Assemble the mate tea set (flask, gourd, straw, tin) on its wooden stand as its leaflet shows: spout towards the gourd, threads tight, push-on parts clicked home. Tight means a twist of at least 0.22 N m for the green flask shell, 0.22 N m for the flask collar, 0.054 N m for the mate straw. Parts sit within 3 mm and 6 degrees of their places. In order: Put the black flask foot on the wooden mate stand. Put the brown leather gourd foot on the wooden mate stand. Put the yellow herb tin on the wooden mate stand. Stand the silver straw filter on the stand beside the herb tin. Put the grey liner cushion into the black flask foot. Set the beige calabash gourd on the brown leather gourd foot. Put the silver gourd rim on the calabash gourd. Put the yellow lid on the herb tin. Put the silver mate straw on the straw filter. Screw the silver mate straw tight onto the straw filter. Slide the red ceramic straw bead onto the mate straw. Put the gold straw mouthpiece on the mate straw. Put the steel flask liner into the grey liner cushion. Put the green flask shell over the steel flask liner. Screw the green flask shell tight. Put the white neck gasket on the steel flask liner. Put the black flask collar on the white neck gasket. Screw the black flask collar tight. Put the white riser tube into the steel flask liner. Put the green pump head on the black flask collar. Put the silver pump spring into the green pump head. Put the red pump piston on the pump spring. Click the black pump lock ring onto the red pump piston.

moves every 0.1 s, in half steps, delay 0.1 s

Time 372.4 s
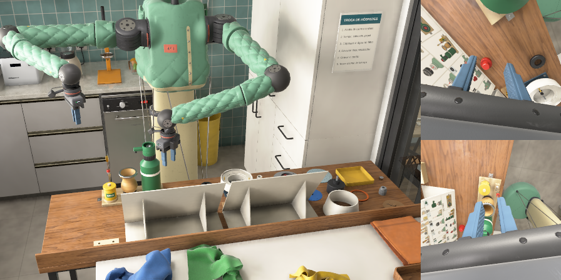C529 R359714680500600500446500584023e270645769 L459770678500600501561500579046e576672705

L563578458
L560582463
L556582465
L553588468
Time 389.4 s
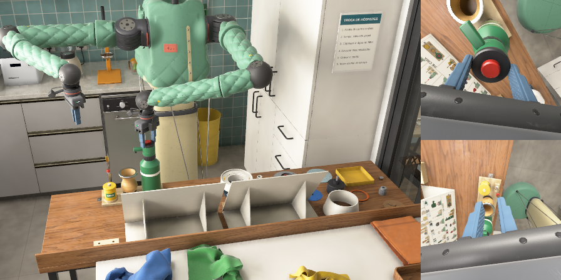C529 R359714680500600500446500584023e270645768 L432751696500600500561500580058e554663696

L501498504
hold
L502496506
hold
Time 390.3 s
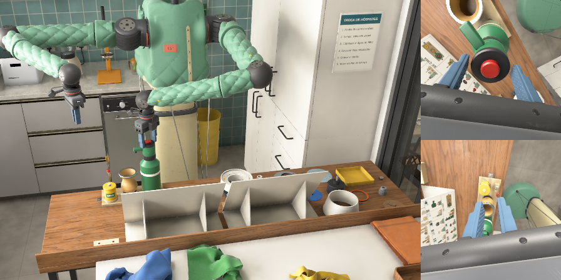C529 R359714680500600500446500584023e270645769 L432750697500600501561500580068e555663696

hold
L502474503
L502450503
L502432503
L501426502
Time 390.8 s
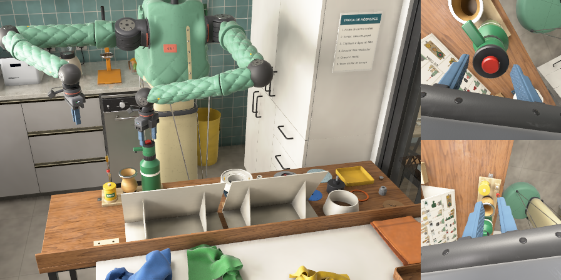C529 R359714680500600500446500584023e270645769 L432744697500600501561500580068e556658696

L502428503e496462498
Re502510489 L502432503e496460498
L501444502
L501460502
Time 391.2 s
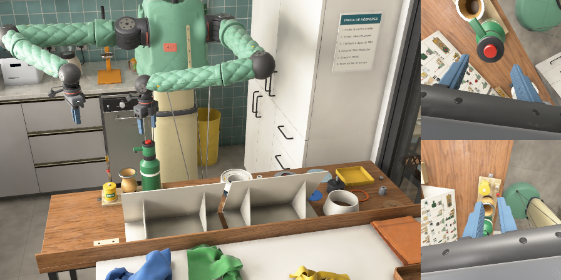C529 R359714680500600500446500584023e270646769 L432729697500600500561500580068e557650696

L501474502
L502490503
hold
hold
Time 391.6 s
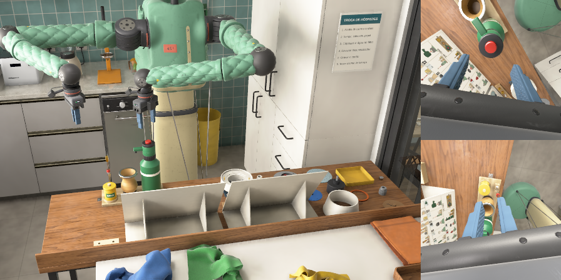C529 R359714680500600500446500584023e270646769 L432725697500600501561500580068e557648696

hold
hold
hold
hold
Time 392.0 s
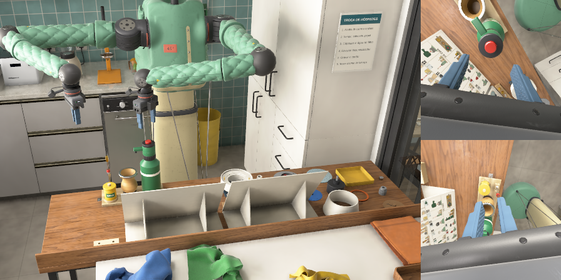C529 R359714680500600500446500584023e270646769 L432725697500600501561500580068e557648696

hold
hold
hold
hold
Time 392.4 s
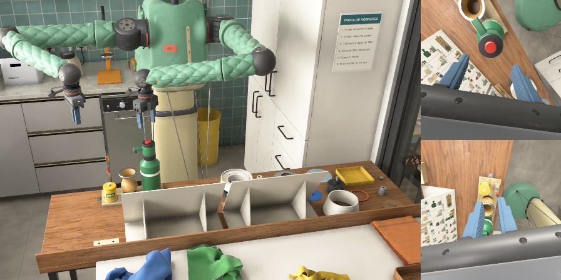C529 R359714680500600500446500584023e270646769 L432725697500600501561500580068e557648696

done
